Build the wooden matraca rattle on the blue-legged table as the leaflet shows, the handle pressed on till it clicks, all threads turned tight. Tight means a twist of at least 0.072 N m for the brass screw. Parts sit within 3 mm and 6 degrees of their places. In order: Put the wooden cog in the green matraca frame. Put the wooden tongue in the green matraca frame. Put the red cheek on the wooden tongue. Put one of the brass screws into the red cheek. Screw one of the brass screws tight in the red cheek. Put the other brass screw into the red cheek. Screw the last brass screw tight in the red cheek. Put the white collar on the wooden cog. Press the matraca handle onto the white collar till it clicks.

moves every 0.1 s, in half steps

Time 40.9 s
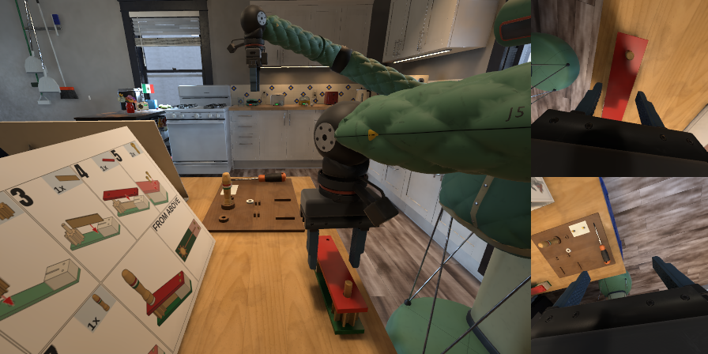C520 R492502477500600500505500600110e591467555 L530569330500600500400500495060e605492231

L481454554500502500500e449460545
L470460583e425452567
L460470603500502500460e410452584
L456482613e402460596
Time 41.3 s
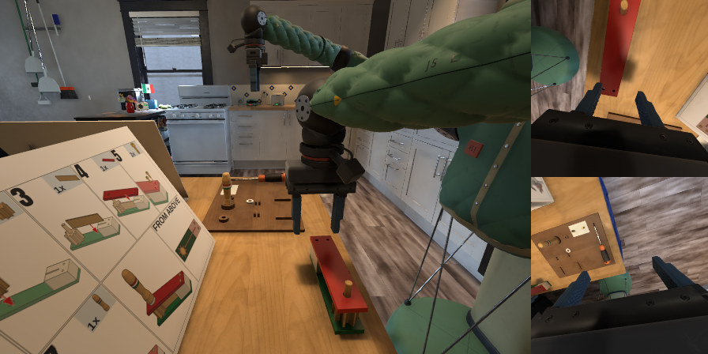C520 R492502478500600500505500600110e591467555 L523562346500600500400500496060e592482242

L456488615e404468602
L456492619500502502500e406474608
L456494617e412482608
L454494617e416488610
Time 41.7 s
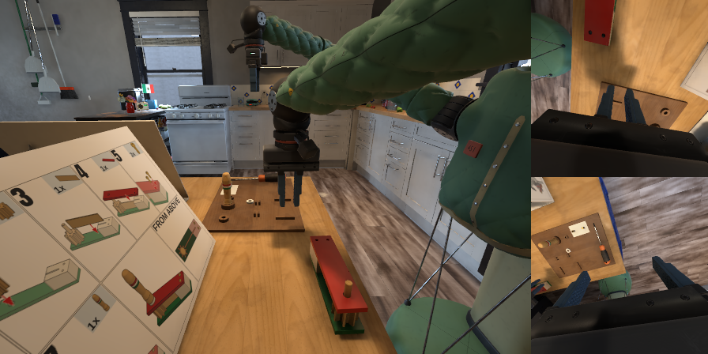C520 R492502478500600500505500600110e591467555 L514560366500600499400500497020e574475262

L452494617e420494614
L450496613e426500613
L446494613502502502500e430506617
L444496609e436512617
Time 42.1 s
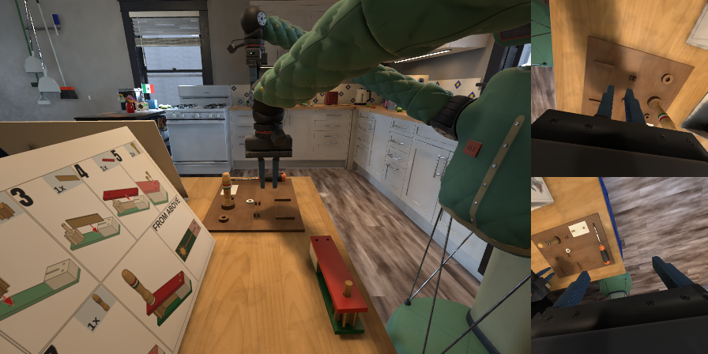C520 R492502478500600500505500600110e591467555 L503560391500600499400500497020e559473285

L438496607e440518619
L432496603500502500500e444524619
L426496593e450530615
L420500584502502502500e454538611
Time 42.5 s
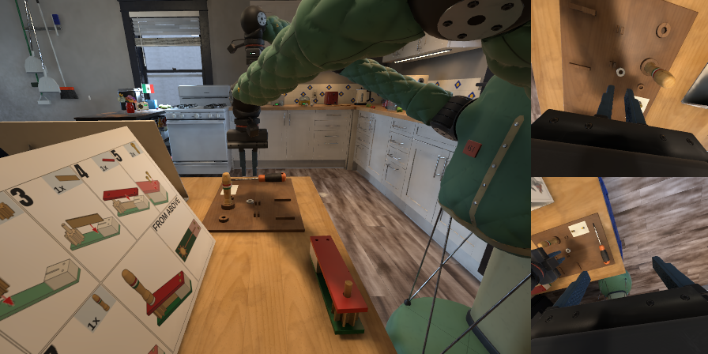C520 R492502478500600500505500600110e591467555 L487560416501600499400501499020e548475308

L419508570e460544603
L429522553e466548589
L447534537500502502500
L468536519
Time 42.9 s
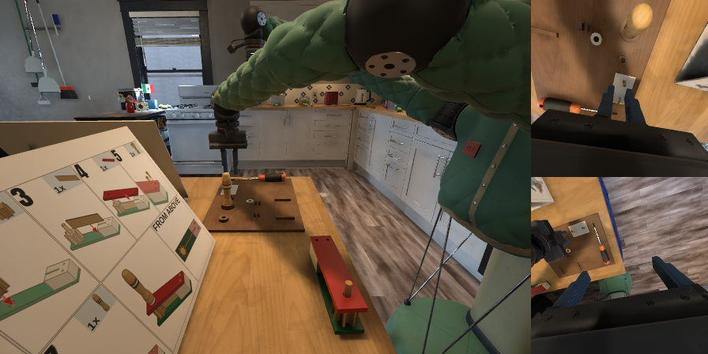C520 R492502478500600500505500600110e591467555 L472564428501600500400501500020e542482325

L486532504
L496520496
L500512496
hold
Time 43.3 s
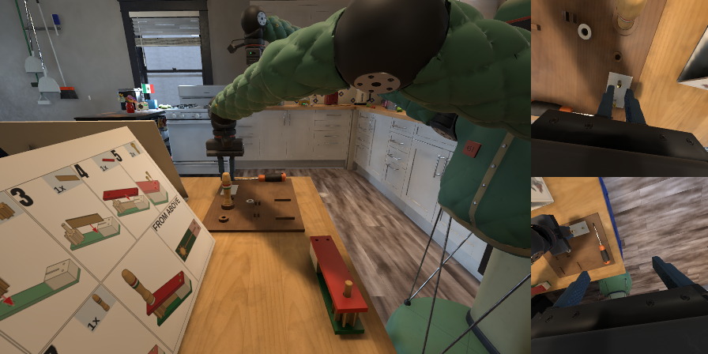C520 R492502478500600500505500600110e591467555 L470569429500600500400500500020e541486327

L502502498
hold
hold
hold
hold
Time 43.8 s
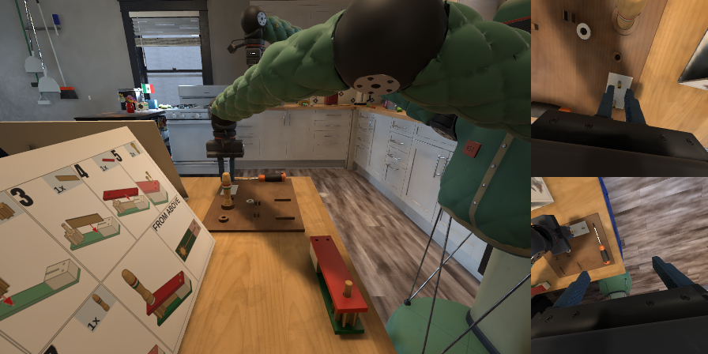C520 R492502478500600500505500600110e591467555 L470570429500600500400500500020e540486327

hold
L502496496
L502496494
hold
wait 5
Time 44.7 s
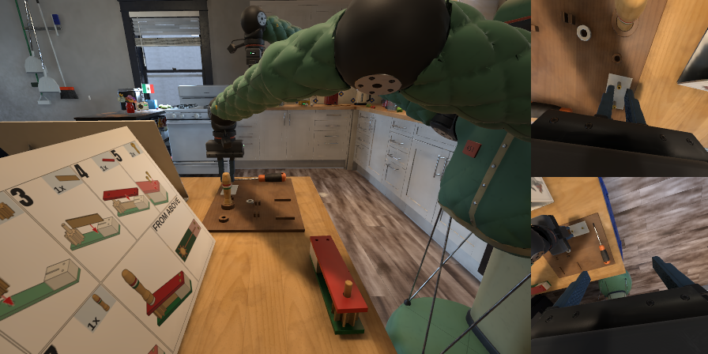C520 R492502478500600500505500600110e591467555 L470570429500600500400500500020e541486326

L502506500
L502516500
L502522502
L502520500
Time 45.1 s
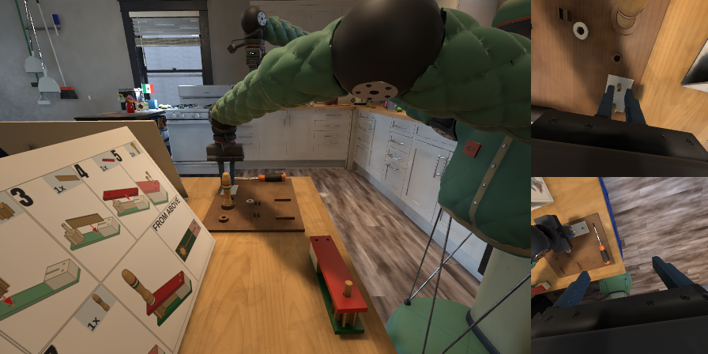C520 R492502478500600500505500600110e591467555 L470574429500600500400500500020e540488327

L502516500
L502510498e494516516
hold
hold
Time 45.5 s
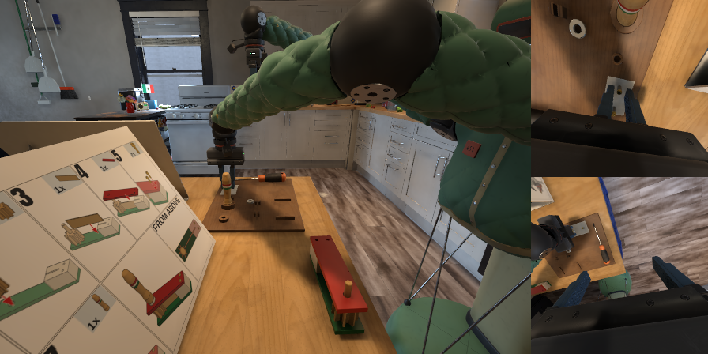C520 R492502478500600500505500600110e591467555 L470576429500600500400500500020e540488327

hold
L502498498500500500480
hold
hold
hold
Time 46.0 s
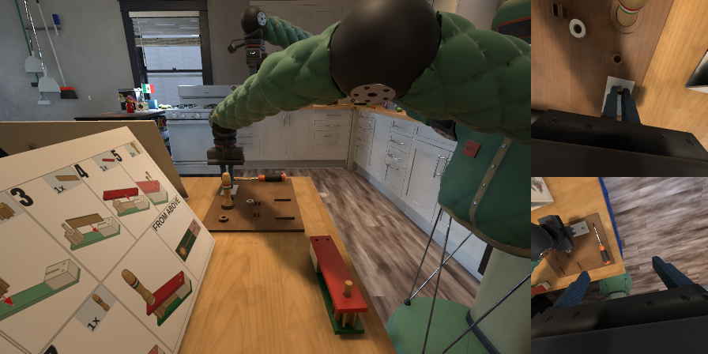C520 R492502478500600500505500600110e591467555 L470576429500600500400500500009e540488327

hold
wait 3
L502478496
L504458494
L512440484500498500500
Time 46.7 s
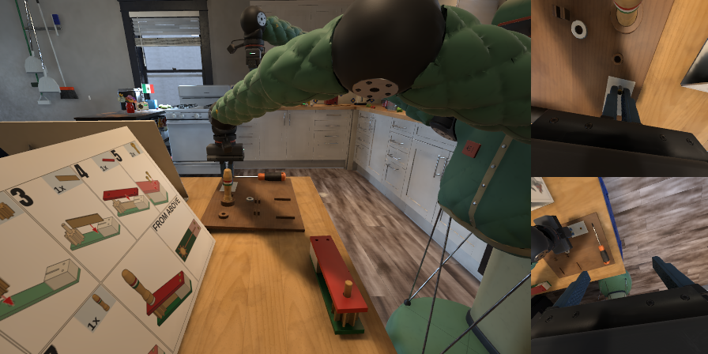C520 R492502478500600500505500600110e591467555 L470572429500600500400500500009e540487326

L523436472
L539442449500496500500e515474454
L555458427500496500500e523472432
L564470409500496500500e528478413
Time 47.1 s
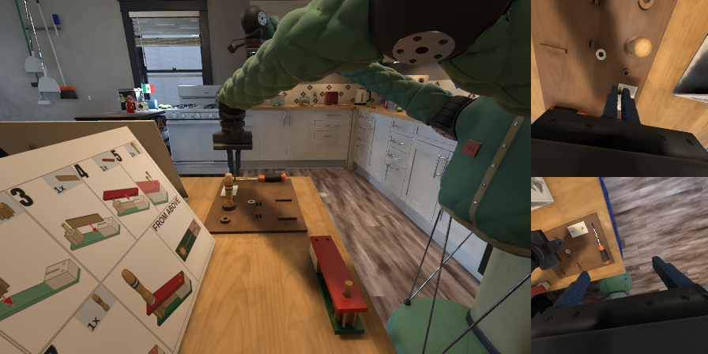C520 R492502478500600500505500600110e591467555 L479561417499600500400499497008e545479315

L572480401500496498500e532486405
L574482399500494498500e538488401
L576486398e542492401
L578488396500496498500e544500401
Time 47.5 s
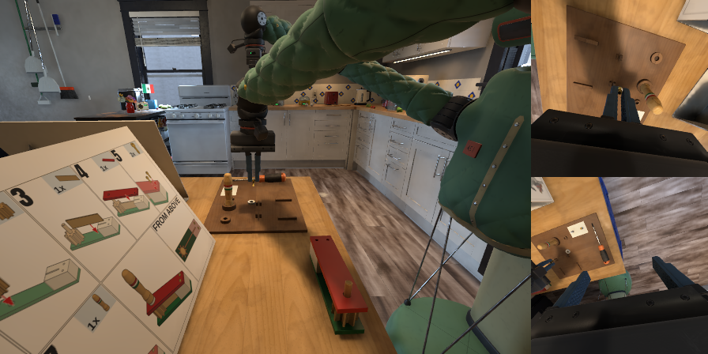C520 R492502478500600500505500600110e591467555 L495558397499600500400499494008e556473292

L578488394500496498500e550500401
L578488392500494498500e556504401
L576490394e558508405
L576492396498496498500e562512405
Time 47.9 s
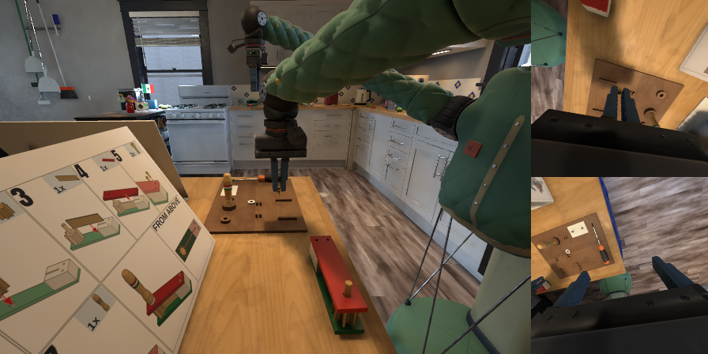C520 R492502478500600500505500600110e591467555 L509556378499600500400499491008e570472269

L576494396498494498500e566518407
L576498398500494500500e572524409
L572504403500496500500e570530415
L560512419500496498500e557534431
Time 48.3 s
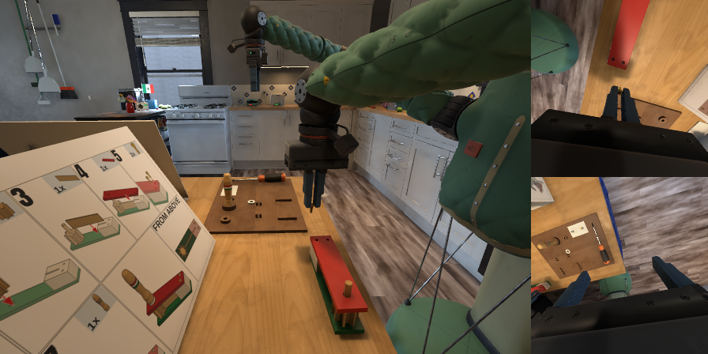C520 R492501478500600500505500600110e591467555 L527557355499600501401499487008e587476249

L547520437498496498500e541532449
L531528459e521526472
L518526478e506518488
L508518492
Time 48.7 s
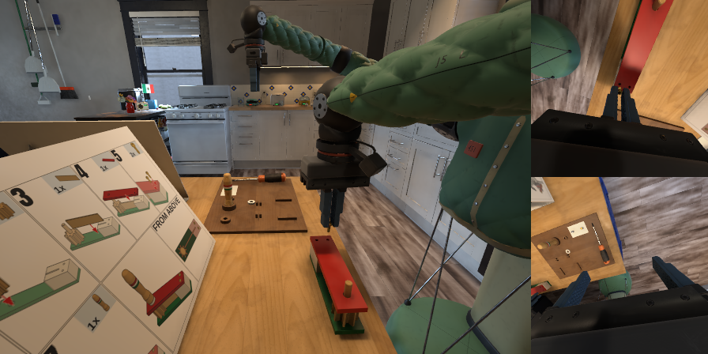C520 R492502478500600500505500600110e591468555 L532562348500600500401500486008e595481241

L504510498500498500500
L502504502
L502500502
hold
L502498500
hold
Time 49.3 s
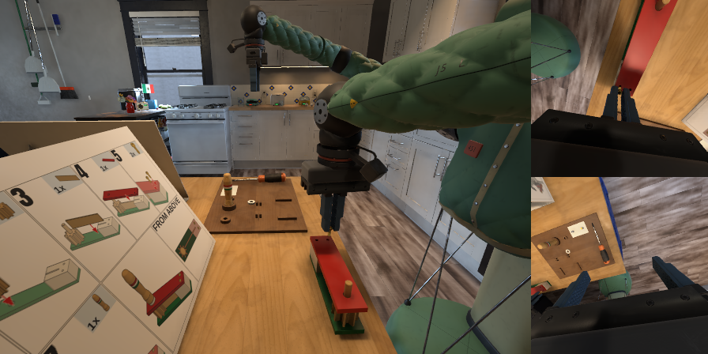C520 R492502478500600500505500600110e591467555 L532564347500600500401500485008e595482240

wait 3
L502496502
L502496504
hold
L502498502
hold
hold
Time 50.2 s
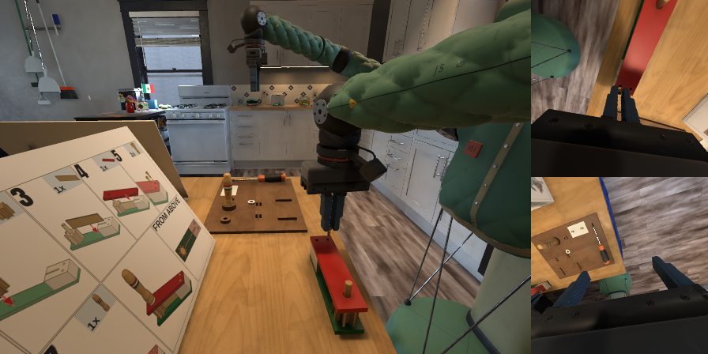C520 R492502478500600500505500600110e591467555 L532564348500600500401500485008e594482240

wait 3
L502498500
L500502500
L500506500
L500508500
L502506500
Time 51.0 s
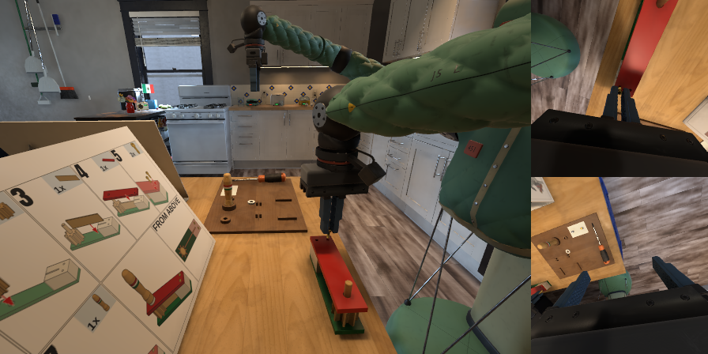C520 R492502478500600500505500600110e591467555 L532565347500600500401500485008e594483240

L502506500
L504506502
L506506502
L504504502
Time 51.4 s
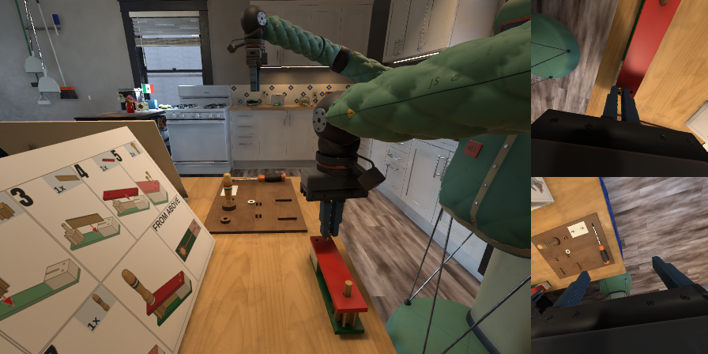C520 R492502478500600500505500600110e591467555 L532567348500600500401500485008e593484240

L502504502
L502504502
L502502500
L502502500
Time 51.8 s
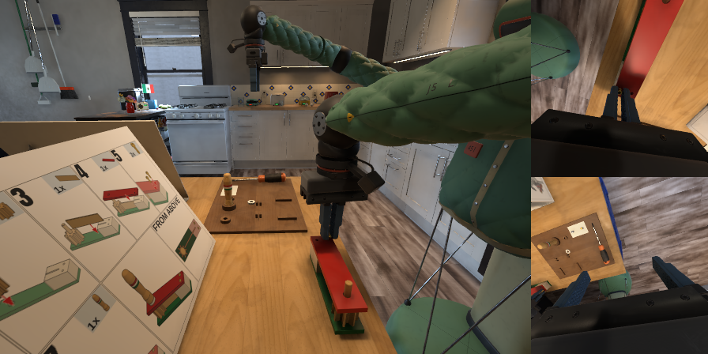C520 R492502478500600500505500600110e591467555 L532569348500600500401500485008e593484240

hold
L502500502
L500500502
hold
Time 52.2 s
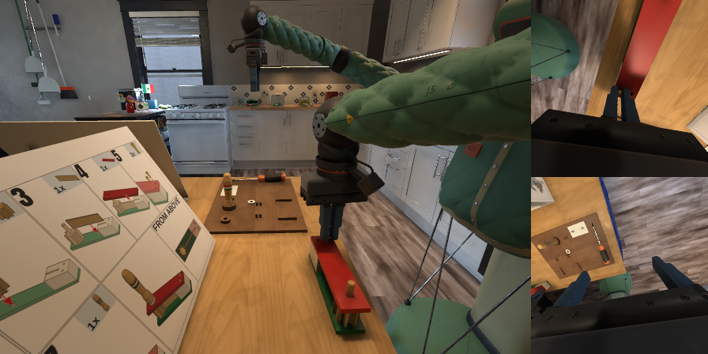C520 R492502478500600500505500600110e591467555 L532569348500600500401500485008e593484241

L502502500
L502504500
L502498500
hold
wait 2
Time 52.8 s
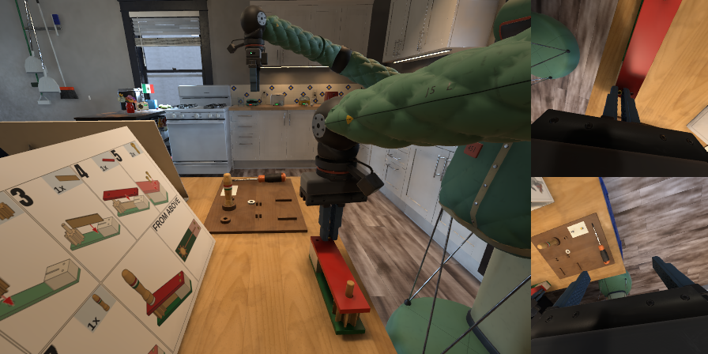C520 R492502478500600500505500600110e591468555 L532569348500600500401500485008e593485240

hold
hold
L502498502500548500500
L502498502500594500500e488514502
L502498500500612500500
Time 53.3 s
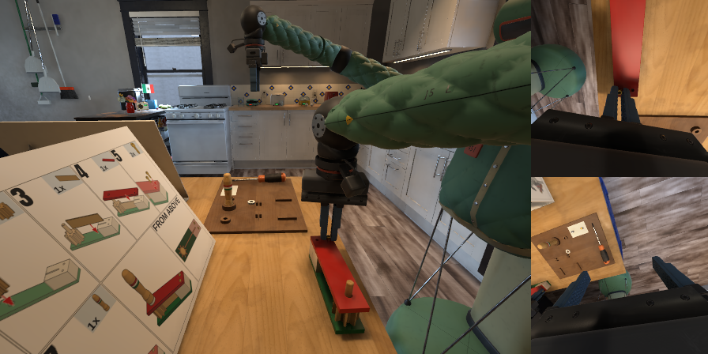C520 R492502478500600500505500600110e591467555 L532569348500600500402500518008e592486240

L504498500500614500500e490516502
L504498500500616500500
L502498500500614500500e490514502
L502498500500614500500
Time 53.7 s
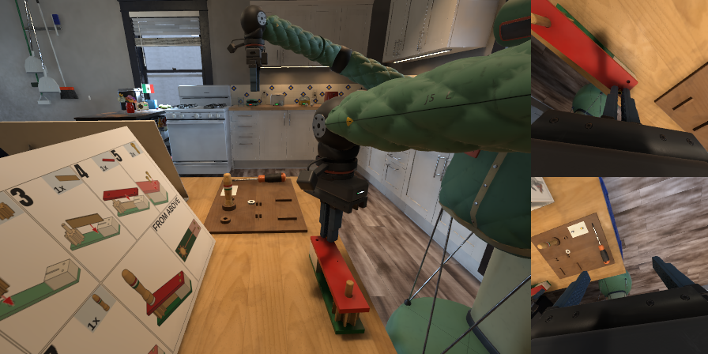C520 R492502478500600500505500600110e591467555 L532569348500600500447500585008e592489239

L502498500500616500500e490514502
L502498500500614500500
L502498500500616500500e490512504
L502498500500614500500
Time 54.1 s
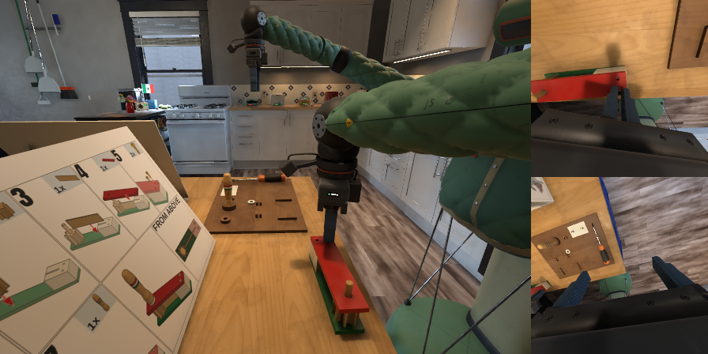C520 R492502478500600500505500600110e591467555 L532569347500600500537500593008e592492238

L502498500500616500500e490512504
L502498500500616500500
L502498500500614500500e490512504
L500498500500618500500
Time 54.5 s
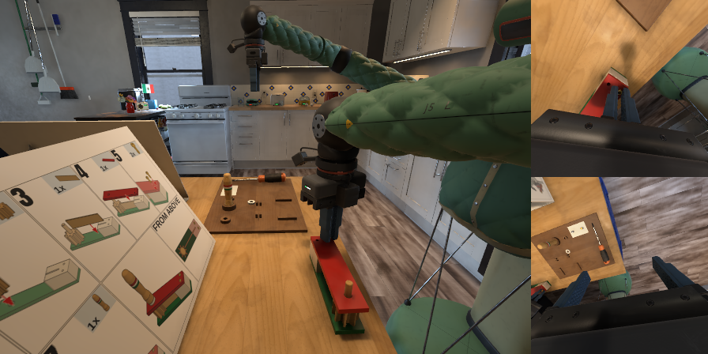C520 R492502478500600500505500600110e591467555 L532569347500600500594500534008e592494238

L500498502500616500500e490512502
L502498502500614502500
L502498502500614502500e490508506
L502498500500614500500
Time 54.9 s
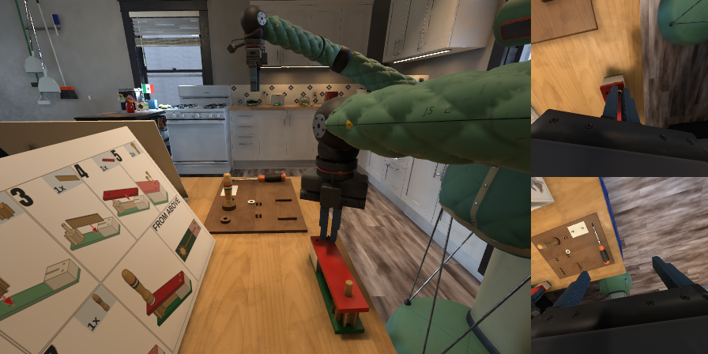C520 R492502478500600500505500600110e591467555 L532569347499600500593500463008e592496237

L502498500500614500500e490510506
L502498500500616500500
L502498502500614500500e490510504
L502498502500618500500
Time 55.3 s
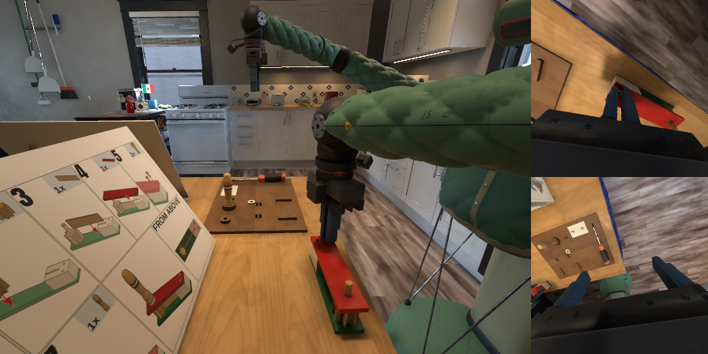C520 R492502478500600500505500600110e591467555 L532569348500600500525500403008e591498237

L502498502500618500500e490512504
L502498500500616500500e490510506
L502498500500616500500
L502498500500612500500e490508506
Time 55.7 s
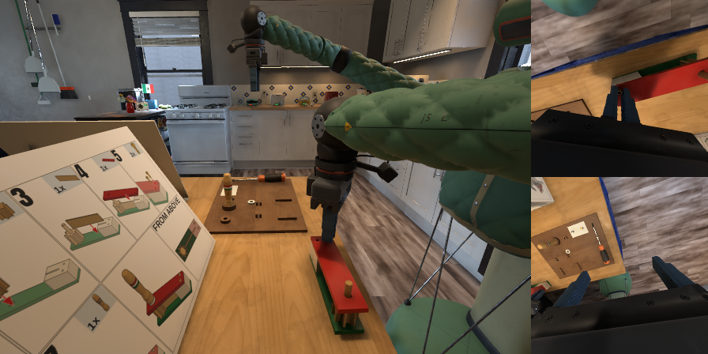C520 R492502478500600500505500600110e591467555 L532569348500600500444500417008e591500237

L502498502500582500500
L502498502500536500500
hold
L502498500
L502498500500500500510
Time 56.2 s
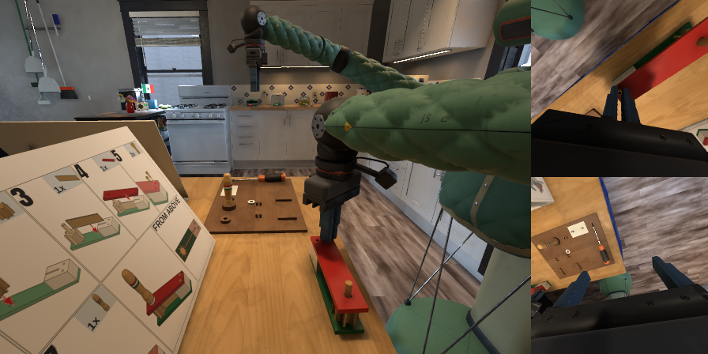C520 R492502478500600500505500600110e591467555 L532569348500600500424500435008e591501237

L502498500500500500507
hold
hold
hold
